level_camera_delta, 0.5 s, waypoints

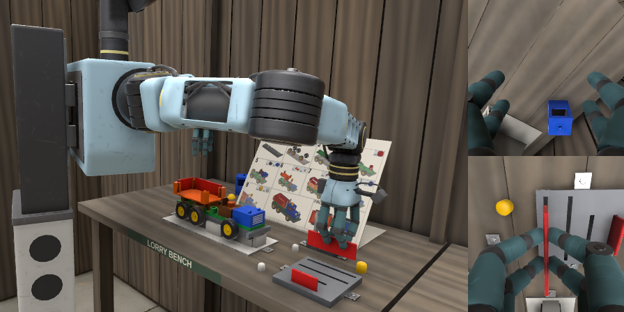R 232 307 756, 0 100 0, -68 0 -74, 0, tips 19 -7 129, 19 7 130, -19 7 130, -19 -7 130. L -104 228 1353, 0 100 0, 11 0 99, 87, tips 18 52 131, 19 -52 131, -19 -51 131, -19 52 132. Base. Camera 389, 1 18 98, 100 -4 0

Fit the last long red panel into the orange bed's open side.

R420430560500500500500t500522486i500464473m500464473r500536473 L500500500500500500499t500500500i500500500m500500500r500500500 B500500500
